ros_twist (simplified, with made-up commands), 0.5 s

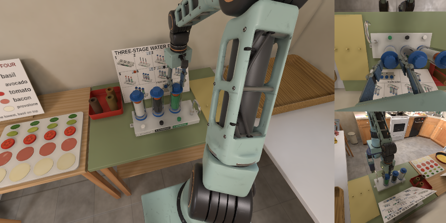R 519 -73 216, -1 0 -100, -24 97 0, 53. Base. Head -15 52. Camera -7 115 715, 60 -16 -78, -26 -96 0

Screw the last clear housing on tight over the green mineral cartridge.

twist: {linear: {x: -0.017, y: 0.000, z: 0.102}, angular: {x: 0.00, y: 0.00, z: 0.22}}
gripper: {position: 0.080}
cmd_vel: {linear: {x: 0.000, y: 0.000}, angular: {z: 0.000}}
head: {pan: 0.00, tilt: 0.00}
